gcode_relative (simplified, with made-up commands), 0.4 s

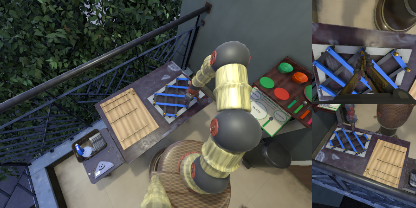R 535 -11 701, 0 0 -100, -77 64 0, 0. Base. Camera 40 196 1683, 42 4 -90, 10 -99 0

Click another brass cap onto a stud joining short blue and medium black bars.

G91 G1 X14.1 Y90.5 Z9.0 A0.0 B0.1 C-0.1 S26.0
